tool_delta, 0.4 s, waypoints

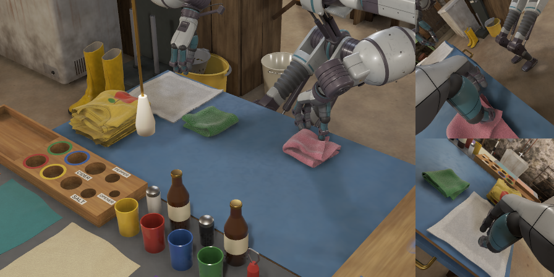R -101 924 1854, 0 100 -1, -52 -1 -85, 10, tips 21 43 153, 29 74 154, 6 73 154. L 293 979 1525, 4 100 -4, 46 -6 -88, 59, tips 22 -16 153, 30 -95 155, 6 -95 155. Base. Camera 1805, -2 55 84, 100 3 0

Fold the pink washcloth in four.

R500500500500500500501t500500500i500500500m500500500 L501506503501500497514t500508500i500493500m500492500
